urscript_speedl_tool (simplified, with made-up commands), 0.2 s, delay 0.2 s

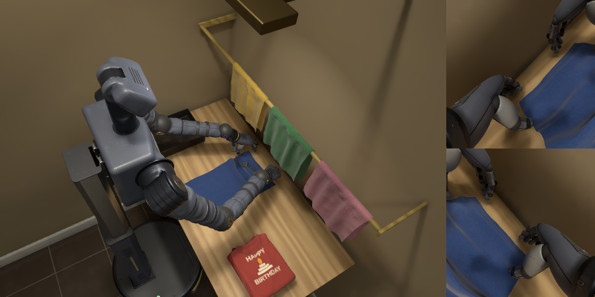R 283 1418 860, 4 100 9, 63 -9 77, 68, tips 15 6 124, 21 89 125, 4 89 125, -12 90 122, -27 90 109. L 185 1416 1022, 10 100 0, -96 9 -25, 69, tips 15 -5 124, 21 -89 125, 4 -89 125, -12 -90 122, -27 -88 110. Base. Camera 2248, 3 81 59, 100 -4 0

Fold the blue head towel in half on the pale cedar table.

right: speedl(in_tool([0.002, -0.051, -0.004, 0.09, -0.05, 0.17]), a=5)
right: rq_move(70)
right: set_thumb([0.000, 0.000, 0.000])
right: set_index([0.000, 0.000, 0.000])
right: set_middle([0.000, 0.000, 0.000])
right: set_ring([0.000, 0.000, 0.000])
right: set_little([0.000, 0.000, 0.000])
left: speedl(in_tool([0.047, 0.040, -0.001, -0.13, -0.04, -0.19]), a=5)
left: rq_move(69)
left: set_thumb([0.000, 0.000, 0.000])
left: set_index([0.000, 0.000, 0.000])
left: set_middle([0.000, 0.000, 0.000])
left: set_ring([0.000, 0.000, 0.000])
left: set_little([0.000, 0.000, 0.000])
set_base([0.000, 0.000, 0.00])
